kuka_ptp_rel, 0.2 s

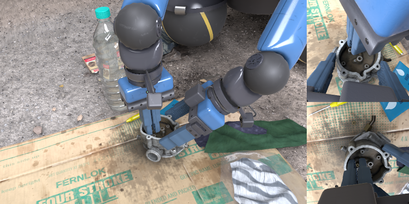R joints -12 38 34 0 -73 143, 611 -98 68, -1 0 -100, -76 65 1, 7. L joints -14 33 25 63 -48 -100, 594 -62 59, 22 -74 -64, -96 -29 0, 76. Torso joints 20. Camera 1003 143 491, -68 -40 -62, -44 89 -9

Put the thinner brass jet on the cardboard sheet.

R: PTP_REL {A1 -0.25, A2 0.10, A3 -0.30, A4 -0.47, A5 0.22, A6 -11.07}
R: GRIP(0.2)
L: PTP_REL {A1 -0.01, A2 0.06, A3 -0.12, A4 0.05, A5 0.03, A6 -0.07}
L: GRIP(66.2)
